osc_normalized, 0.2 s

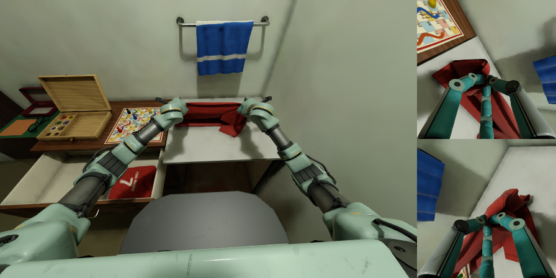R 716 -230 339, 88 0 -47, -47 0 -88, 3, tips 0 -4 146, 9 8 146, -9 8 145. L 736 117 339, 88 0 -47, 47 0 88, 4, tips 0 6 147, 9 -6 146, -10 -7 147. Base. Head -3 50. Camera 104 -5 803, 64 -3 -77, -5 -100 0

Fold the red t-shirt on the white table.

[-0.041, -0.002, -0.040, 0.006, -0.015, 0.000, 0.37, 0.000, 0.000, 0.000, 0.000, 0.000, 0.000, 0.000, 0.000, 0.000, -0.036, 0.000, -0.038, -0.001, -0.013, 0.000, 0.33, 0.000, 0.000, 0.000, 0.000, 0.000, 0.000, 0.000, 0.000, 0.000, 0.000, 0.000, 0.000, 0.000, 0.000]
